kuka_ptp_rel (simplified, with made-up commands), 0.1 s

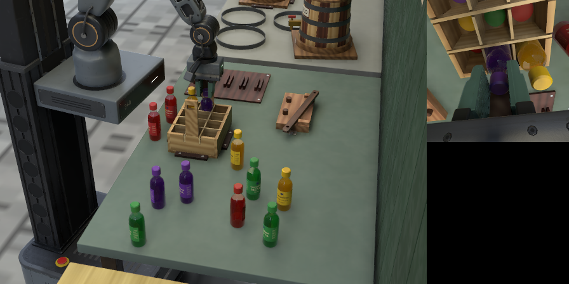R joints -9 16 132 0 32 -90, 388 49 127, 0 0 -100, -99 -16 0, 23. Torso joints 529. Base. Camera 1018 -1358 993, -33 76 -56, 92 39 -1

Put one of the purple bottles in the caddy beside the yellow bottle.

PTP_REL {A1 0.16, A2 0.22, A3 0.00, A4 0.01, A5 -0.20, A6 -0.17}
GRIP(35.1)
